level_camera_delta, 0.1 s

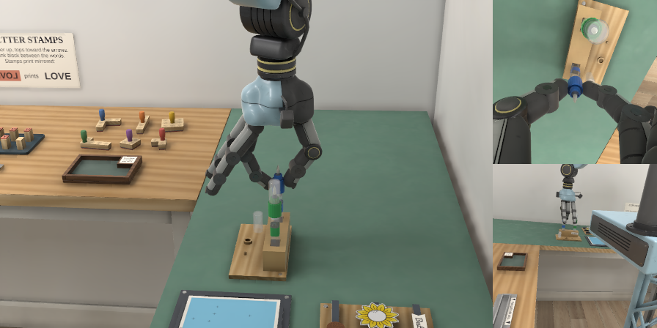R 38 501 994, 0 100 0, -100 0 -6, 15, tips 0 -20 175, 30 110 169, 0 18 178, -30 109 170. Camera 630, -1 43 90, 100 3 0

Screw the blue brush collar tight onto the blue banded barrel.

R500500501500535500485t500509497i500493504m500485495r500499500
